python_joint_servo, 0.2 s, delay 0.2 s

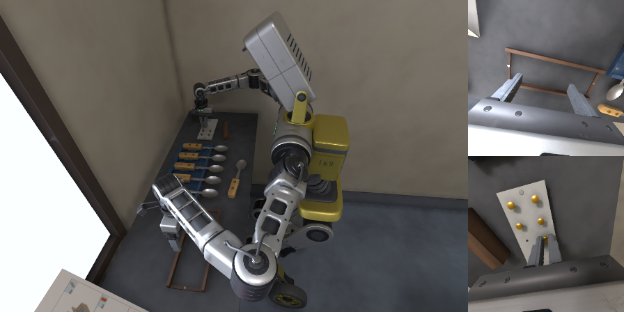R joints 86 49 -94 74 -90 83 -71, 527 -329 35, 0 0 -100, 99 12 0, 10. L joints 120 84 -114 119 -84 94 41, 344 370 122, 0 0 -100, 11 -99 0, 90. Torso joints 319. Base. Camera 68 722 792, 20 -72 -66, -97 -24 -3
right.servo_j([1.510, 0.855, -1.637, 1.298, -1.579, 1.451, -1.247])
right.gripper.move(0.010)
left.servo_j([2.097, 1.466, -1.990, 2.079, -1.474, 1.641, 0.718])
left.gripper.move(0.090)
torso.move(0.319)
base.move(0.000, 0.000, 0.000)

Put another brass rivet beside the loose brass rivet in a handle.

right.servo_j([1.556, 0.852, -1.620, 1.318, -1.565, 1.509, -1.225])
right.gripper.move(0.000)
